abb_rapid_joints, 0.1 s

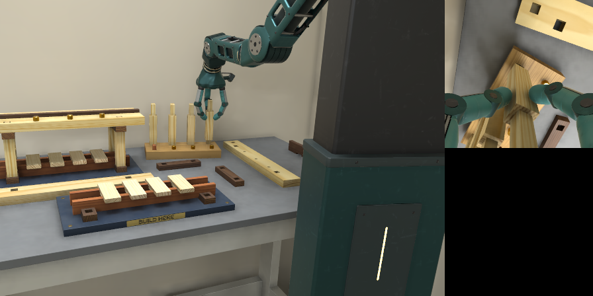R joints -20 37 56 -14 -55 -158, 619 178 126, 1 0 -100, -100 -4 -1, 22, tips 0 -17 151, 18 10 152, -18 10 152. Torso joints 812. Base. Camera -749 392 425, 94 -18 -28, -18 -98 5
MoveAbsJ [-20.4,37.2,56.2,-14.0,-55.3,-157.9], vmax, fine, tool0;
g_MoveTo 22.0;
Set_thumb [0.0,-16.8,151.3];
Set_index [18.0,10.4,152.0];
Set_middle [-17.6,10.1,151.8];
Set_torso [812.2];
Set_base [0.0,0.0,0.0];

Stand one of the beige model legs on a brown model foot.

MoveAbsJ [-21.6,35.8,64.6,-13.4,-62.7,-159.2], vmax, fine, tool0;
g_MoveTo 7.1;
Set_thumb [0.0,-9.3,147.9];
Set_index [4.3,3.2,145.8];
Set_middle [-4.8,2.8,145.6];
Set_base [-0.1,0.0,0.0];
